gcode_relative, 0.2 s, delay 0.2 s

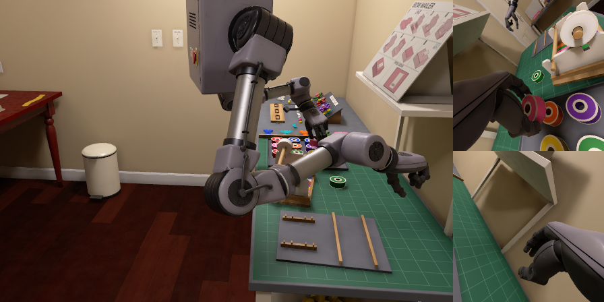R 410 -310 217, 42 0 -91, 88 25 41, 30, tips 15 24 124, 22 69 125, 5 69 126, -11 40 66, -27 38 59. L 465 326 104, 20 -13 -97, -10 98 -15, 52, tips 15 -14 124, 24 -80 125, 5 -80 125, -12 -41 57, -27 -39 52. Base. Camera -234 -1056 670, 20 90 -38, 98 -22 0

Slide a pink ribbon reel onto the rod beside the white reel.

T2 G91 G1 X-24.0 Y-1.0 Z6.6 A-4.0 B6.0 C3.6 S37.0
